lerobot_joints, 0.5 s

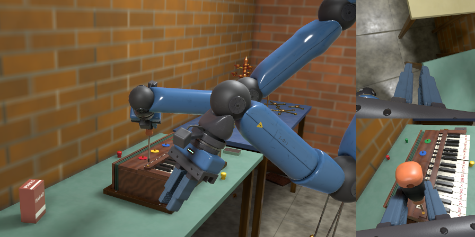R joints -9 41 53 -55 -104 -85, 642 -306 296, -8 -82 -57, -100 9 0, 31. L joints 10 15 114 0 -101 -150, 576 305 322, 46 8 -88, 58 -78 23, 15. Torso joints 784. Base. Camera 598 987 677, -4 -96 -27, -100 3 4
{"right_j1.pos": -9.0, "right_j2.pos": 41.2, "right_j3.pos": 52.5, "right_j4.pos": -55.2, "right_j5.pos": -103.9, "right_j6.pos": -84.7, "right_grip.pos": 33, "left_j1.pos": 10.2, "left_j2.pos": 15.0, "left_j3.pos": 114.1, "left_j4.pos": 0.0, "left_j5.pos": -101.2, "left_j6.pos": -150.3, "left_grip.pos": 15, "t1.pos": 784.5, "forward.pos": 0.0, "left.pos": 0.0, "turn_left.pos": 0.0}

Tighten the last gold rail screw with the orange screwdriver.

{"right_j1.pos": -8.8, "right_j2.pos": 40.5, "right_j3.pos": 55.0, "right_j4.pos": -55.8, "right_j5.pos": -104.8, "right_j6.pos": -86.5, "right_grip.pos": 0, "left_j1.pos": 10.2, "left_j2.pos": 15.0, "left_j3.pos": 114.1, "left_j4.pos": 0.0, "left_j5.pos": -101.1, "left_j6.pos": -150.3, "left_grip.pos": 15, "t1.pos": 784.6, "forward.pos": 0.0, "left.pos": 0.1, "turn_left.pos": 0.0}
